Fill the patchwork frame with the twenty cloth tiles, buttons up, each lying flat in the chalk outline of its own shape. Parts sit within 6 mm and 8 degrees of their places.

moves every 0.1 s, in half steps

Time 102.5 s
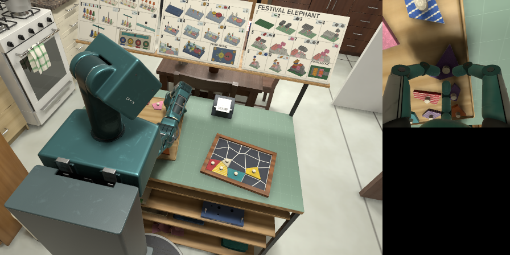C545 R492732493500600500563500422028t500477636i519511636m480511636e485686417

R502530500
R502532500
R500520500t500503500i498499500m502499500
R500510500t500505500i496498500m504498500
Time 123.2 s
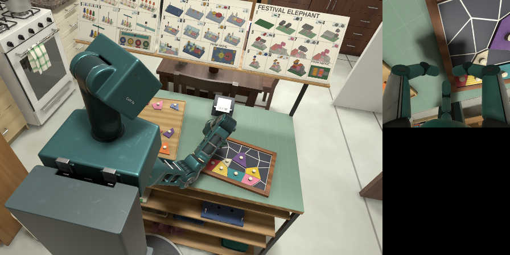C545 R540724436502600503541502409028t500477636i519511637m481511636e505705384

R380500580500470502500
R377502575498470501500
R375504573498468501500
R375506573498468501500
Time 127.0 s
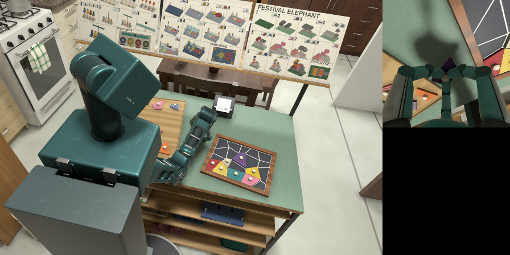C545 R527725445499600500506501400011t500486635i510506635m487508635e495708388

R612506428499570498500
R602512436499562498500
R583522448498550500500
R561530461498536500500
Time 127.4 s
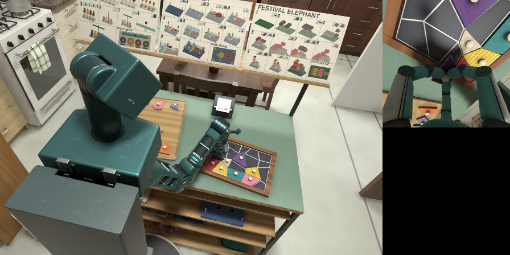C545 R546728433499600500465500406011t500486635i510506635m487508635e501709381

R534530479499520498500t500511492i485492487m517491487
R512524493500508498500t500510493i486493489m515492489
R500514500500502498500t500508495i488494491m513493491
R500506502i488494491m513493491
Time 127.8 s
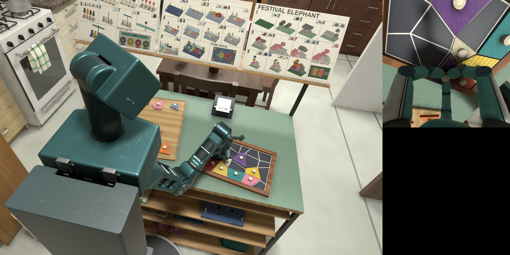C545 R549732431499600500459500409011t500486635i510506635m487508635e500710379

Ri488494491m514493491
hold
hold
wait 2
R499506498i488494491m514493491
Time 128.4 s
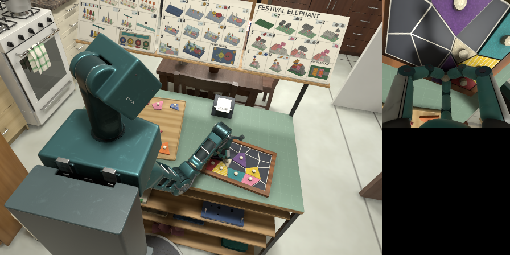C545 R549732431500600500460500408011t500486635i510506636m487508636e500710379

R499512496i488494491m514494491
R500516498i488494490m514494490
R500516500i488494490m514494490
R500516500i488494490m514494490
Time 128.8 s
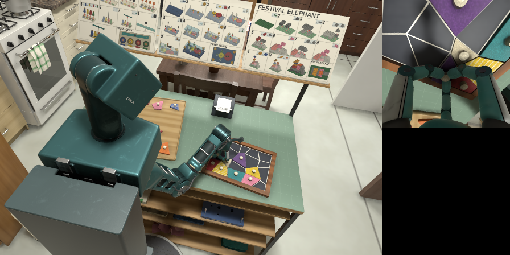C545 R549735431500600500460500408011t500486635i510506636m487508636e499711378

R500514500t500507496i491496493m511495493
R500508500t500502499i497498498m504498498
Rt500499500i501500500m500500501
Rt500499500m499501500
Rt500498500i501501500m498501500
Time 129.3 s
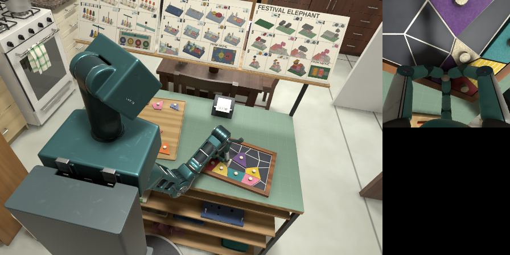C545 R549737431500600500460500408015t500484636i512507636m485509636e498712377

Rt500498499i502501499
Rt500497500i503502500m497502500
Rt500497500i503502500
Rt500499500i502501500m497502500
hold
R500498500m498501500
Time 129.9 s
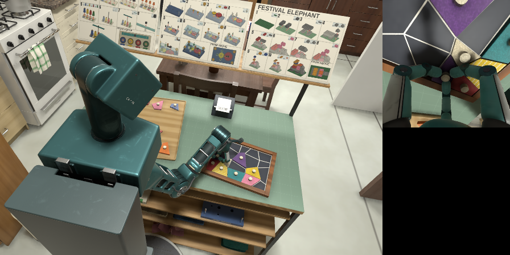C545 R549737431500600500460500408021t500481636i515508635m482510635e498712377

R500486500
R498472501500498500500t500497500i504502500m497502500
R485462503500494500500t500496501i505503501m499501501
R466458504500488500500
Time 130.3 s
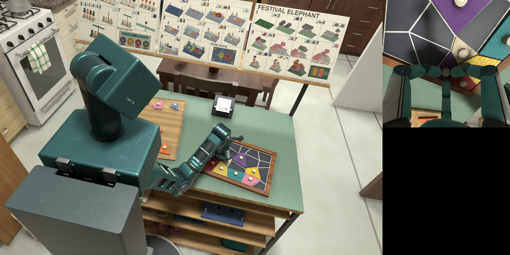C545 R548732431500600500461500408026t500479636i517510635m480512636e499711379

R434460509500478500500
R408466515500470500500
R390478523500462500500
R381488533498456501500
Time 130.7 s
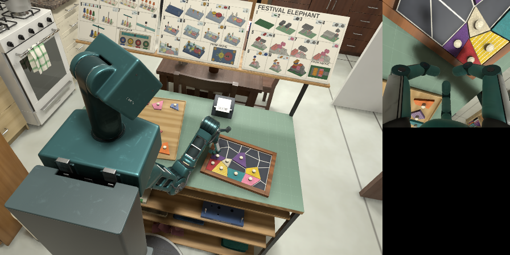C545 R531725434501600501480501402029t500478636i520511636m480511636e494712380

R380496545498454501500
R382498554500454502500
R382500554500454502500
R379500549500456502500
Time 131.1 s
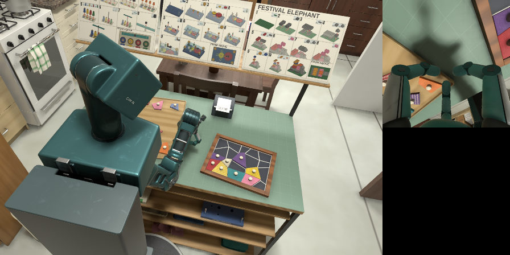C545 R507725444501600500513500401029t500478636i520511636m480511636e485713385

R377500542501458502500
R375500534501460502500
R373500525500462502500
R372500519500462500500
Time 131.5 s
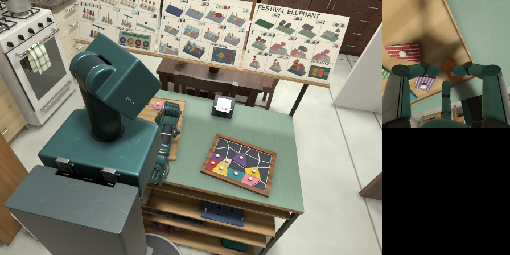C545 R481725451500600500541500409029t500478636i520511636m480511636e476713389

R372500510500462500500
R372500500501462502500
R374506484501460502500
R379512473500460502500
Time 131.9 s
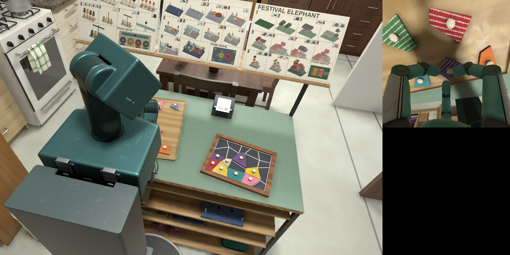C545 R455725451501600500564500424029t500478636i520511636m480511636e465714390

R394520470500466502500
R415522475500472502500
R444524486500480502500
R468522496500488502500
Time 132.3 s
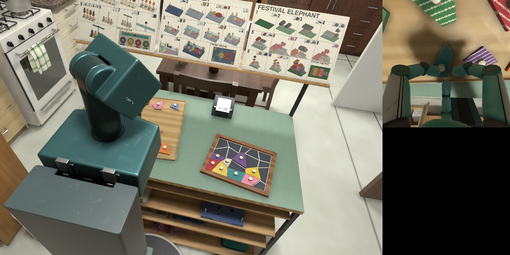C545 R437729446501600500578499438029t500478636i520511636m480511636e458715386

R488516499
R496506499
hold
hold
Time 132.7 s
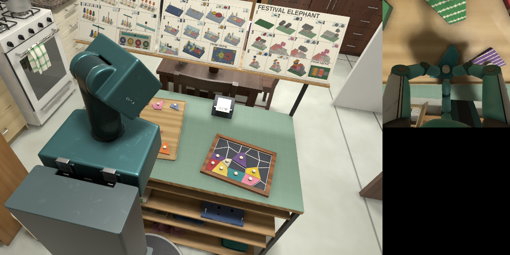C545 R435732446500600500580500440029t500478636i520511636m480511636e458716385

hold
R501516502
R501530504
R500532502
R500520502t500504500i498499500m502499500
